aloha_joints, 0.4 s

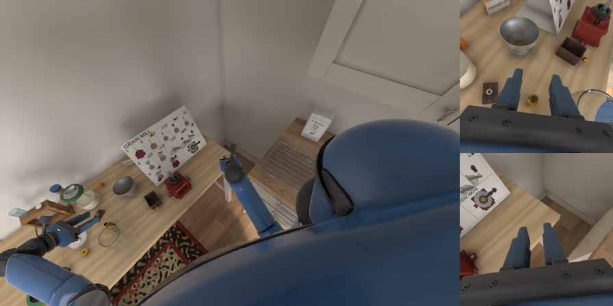R joints -4 -13 123 -21 -63 -155, 514 -271 204, 72 -26 -64, -33 -94 0, 23. L joints 42 21 72 52 -95 90, 559 388 165, 49 -61 -63, -79 -62 -1, 42. Torso joints 815. Base. Camera 110 -63 894, 51 -28 -82, -49 -87 -1
[0.735, 0.373, 1.257, 0.914, -1.658, 1.573, 0.45, -0.075, -0.235, 2.151, -0.366, -1.105, -2.711, 0.25, 0.815, 0.000, 0.000, 0.000]

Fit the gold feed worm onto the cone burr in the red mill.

[0.777, 0.465, 1.015, 0.863, -1.715, 1.329, 0.45, -0.074, -0.236, 2.152, -0.366, -1.105, -2.711, 0.25, 0.815, 0.000, 0.000, 0.000]
